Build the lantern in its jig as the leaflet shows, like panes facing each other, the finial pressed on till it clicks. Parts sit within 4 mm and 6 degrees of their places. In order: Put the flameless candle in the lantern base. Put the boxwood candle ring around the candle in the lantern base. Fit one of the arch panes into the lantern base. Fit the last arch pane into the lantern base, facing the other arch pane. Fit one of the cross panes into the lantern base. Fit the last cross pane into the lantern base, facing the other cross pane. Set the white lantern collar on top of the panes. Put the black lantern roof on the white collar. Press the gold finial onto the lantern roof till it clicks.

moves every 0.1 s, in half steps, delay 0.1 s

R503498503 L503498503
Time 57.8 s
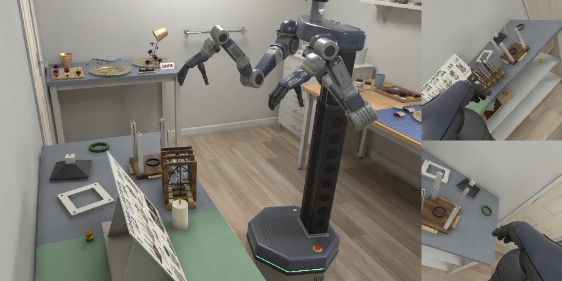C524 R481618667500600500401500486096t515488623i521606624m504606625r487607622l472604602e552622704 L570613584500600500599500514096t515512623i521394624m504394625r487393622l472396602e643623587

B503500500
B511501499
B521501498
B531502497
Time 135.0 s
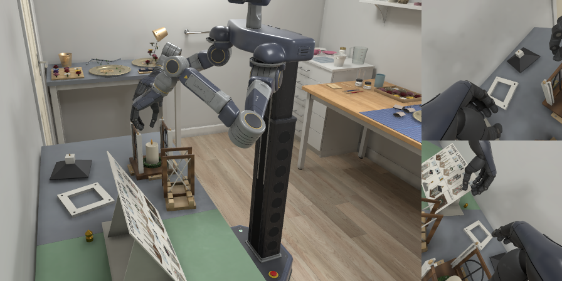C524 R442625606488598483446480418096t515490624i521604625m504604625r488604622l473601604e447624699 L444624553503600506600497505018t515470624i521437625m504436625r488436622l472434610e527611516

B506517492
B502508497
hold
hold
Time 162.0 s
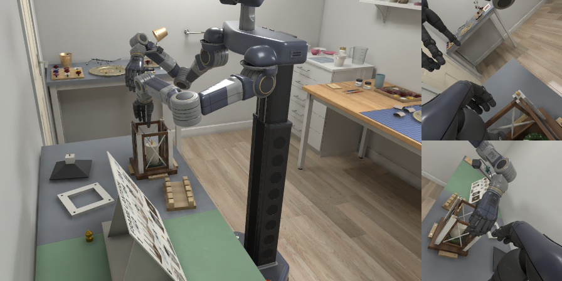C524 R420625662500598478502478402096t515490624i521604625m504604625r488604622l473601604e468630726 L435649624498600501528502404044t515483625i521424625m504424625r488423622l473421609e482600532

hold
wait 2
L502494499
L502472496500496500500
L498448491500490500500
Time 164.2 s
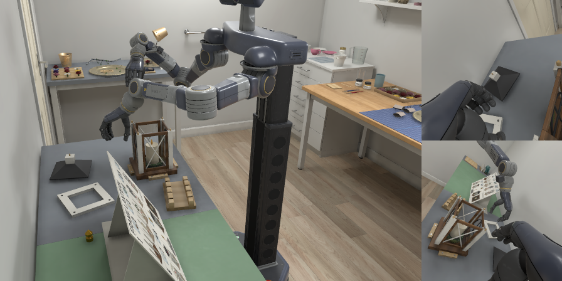C524 R420625662500598478502478402096t515490624i521604625m504604625r488604622l473601604e467630726 L411650579499600500598501481044t515483625i521424625m504424625r488423622l473421609e494590518

L480532452500464500500
L478536451498462501500
L479540455498462501500
L479540458500464500500e486516514
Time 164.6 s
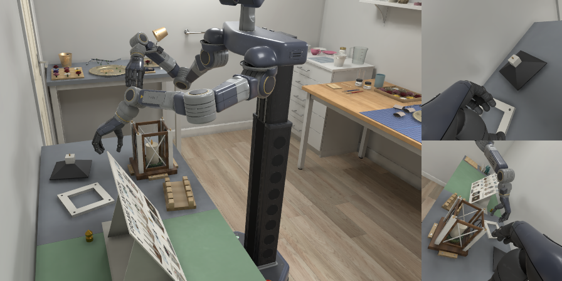C524 R420625662500598478502479402096t515490624i521604625m504604625r488604622l473601604e467630726 L406658569499600500600501509044t515483625i521424625m504424625r488423622l473421609e493595520

L482542458500464500500
L483546460500462500500
L485552466500462500500
L488554472497464500500
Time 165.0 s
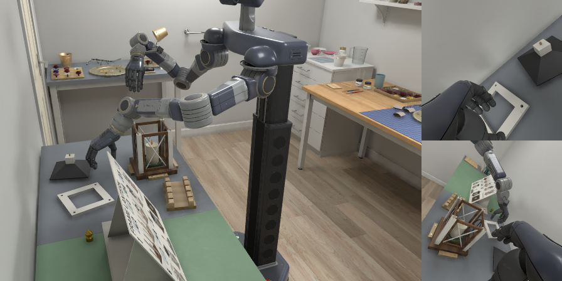C524 R420625662500598478502478402096t515490624i521604625m504604625r488604622l473601604e468630726 L402668560500600500593500537044t515483625i521424625m504424625r488423622l473421609e489600523

L491558479497464500500e478530533
L496558485500464500500e479532535
L498552491500472500500e484530531
L501544494498484501500e486522524
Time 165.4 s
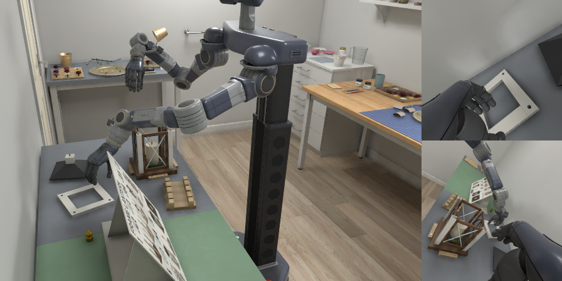C524 R420625662500598478502478402096t515490624i521604625m504604625r488604622l473601604e468630726 L400681556501600500581500559044t515483625i521424625m504424625r488423622l473421609e485607530

L503524498498492501500e491512515
L502506499
L502498499
hold
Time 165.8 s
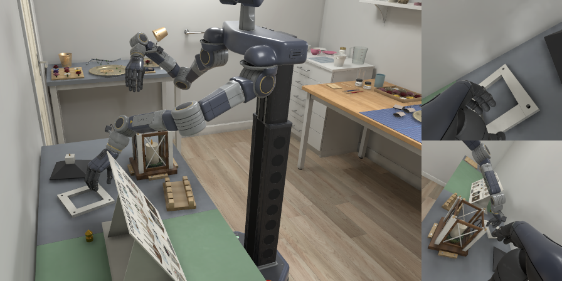C524 R420625662500598478502478402096t515490624i521604625m504604625r488604622l473601604e468630726 L400684556500600499579500562044t515483625i521424625m504424625r488423622l473421609e484608532

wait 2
L503518500503502500500
L503536500
L504540499
L503532500
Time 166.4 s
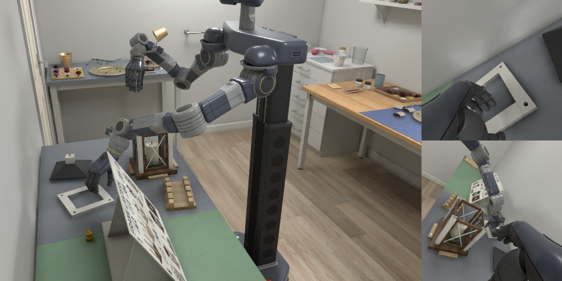C524 R420625662500598478502478402096t515490624i521604625m504604625r488604622l473601604e468630726 L400689556500600500579500561044t515483625i521424625m504424625r488423622l473421609e485612533

L503518500
hold
hold
Lt500494500i500504500m500504500r500505500l500505500
Lt500487500i500512500m500512500r500512500l500513500
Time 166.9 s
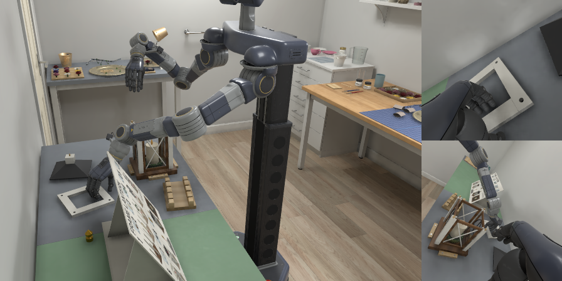C524 R420625662500598478502478402096t515490624i521604625m504604625r488604622l473601604e468630726 L400693556500600500579500561044t515483625i521424625m504424625r488423622l473421609e485613534

Lm500512500r500512500l500513500
Lt500496499i500501500m500501500r500506500l500505500
Lt501487496i499505498m500502498r500504500l500503500
Lt503474490i499511496m500505497r500504499
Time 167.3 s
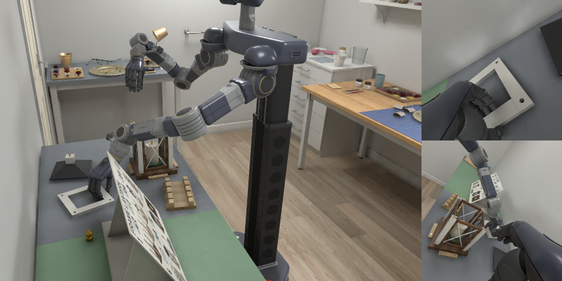C524 R420625662500598478502478402096t515490624i521604625m504604625r488604622l473601604e468630726 L400693556500600500579500561027t515474625i521432625m504432626r487433622l472433609e485613534

Lt504468487i499516495m500509497r500506498
Lt503470488r501507498
Li500517495
hold
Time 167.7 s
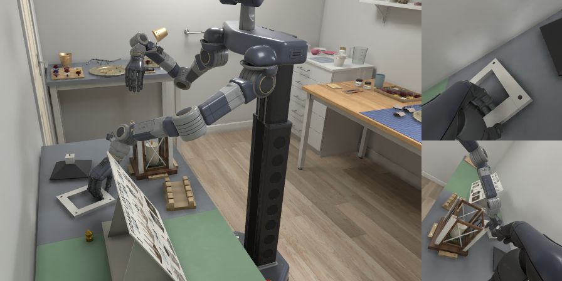C524 R420625662500598478502478402096t515490624i521604625m504604625r488604622l473601604e468630726 L400693556500600500579500561022t516470623i521433625m504433625r487435622l472434609e485613534

Lt501471488
hold
L503482500
L503462500
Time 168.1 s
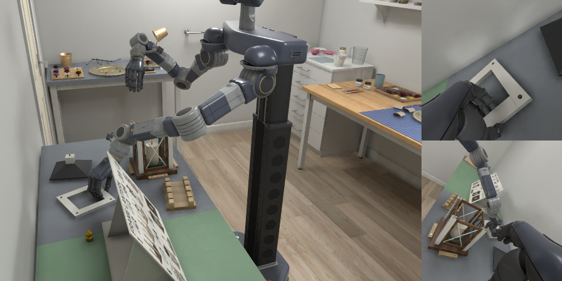C524 R420625662500598478502478402096t515490624i521604625m504604625r488604622l473601604e468630726 L400692556500600500579500561022t517470623i521432625m504433625r488435622l472434609e485613533

L503452498e498472488
L502452499
L502470499
hold
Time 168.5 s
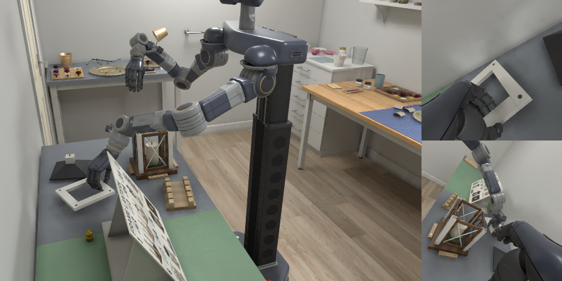C524 R421625662500598478502478402096t515490624i521604625m504604625r488604622l473601604e468630726 L400683556500600500579500561022t517470623i521432625m504433625r488435622l472434609e485608531

Lt499471488m500508497
hold
L504492499
L507466502500504503500
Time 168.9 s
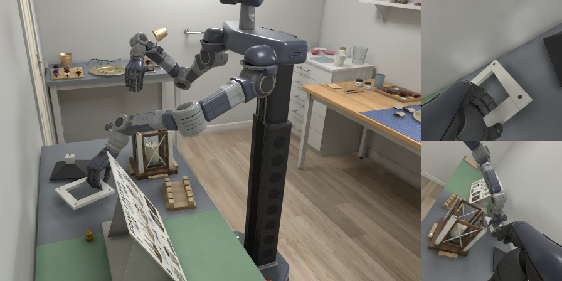C524 R420625662500598478502478402096t515490624i521604625m504604625r488604622l473601604e468630726 L400683556500600500579500561022t516470623i521432625m504433625r488435622l472434609e485608531

L509434505500506503500
L516412513500508500500e507456479
L523404522500510500500e508448478
L533404532498512501500e508450481
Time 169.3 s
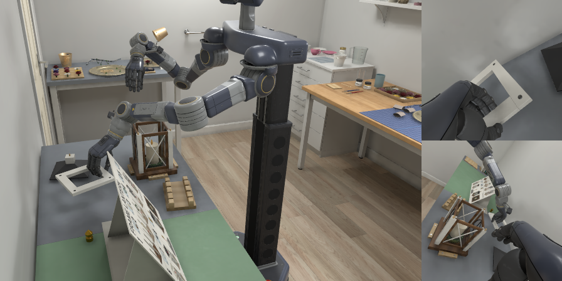C524 R420625662500598478502478402096t515490624i521604625m504604625r488604622l473601604e468630725 L403666559499600500583501556022t516470623i521432625m504433625r488435622l472434609e487599526

L542410540498512501500e511450481
L551420551501512502500e505460491
L557430559501510502500t499472488e503466495
Re499500498 L562440565500512500500e498468501
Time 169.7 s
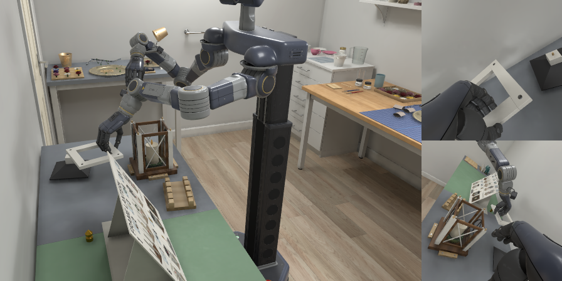C524 R420625662500598478502478402096t515490624i521604625m504604625r488604622l473601604e468630726 L413648570498600500587502549022t516470623i521432625m504433625r488435622l472434609e489590523

L567448567500512500500e493474508
L569458573500510500500e489478512
L571466576500510500500e482480519
L574472577500512500500e479486525
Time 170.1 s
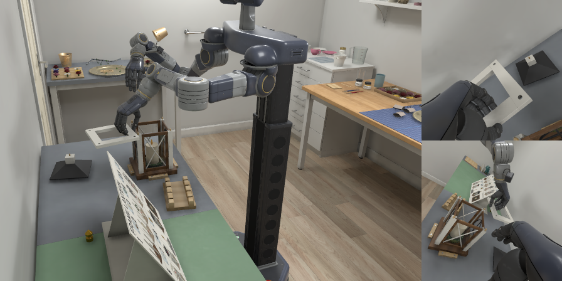C524 R421625662500598478502478402096t515490624i521604625m504604625r488604622l473601604e468630725 L428638586497600500591502541022t516470623i521433625m504433625r488435622l472434609e487584525

L574478577500512500500e474488531
L574486577501512502500t498472489e470490539
L574490577500512503500e465496549
L574498577498510501500e459500558
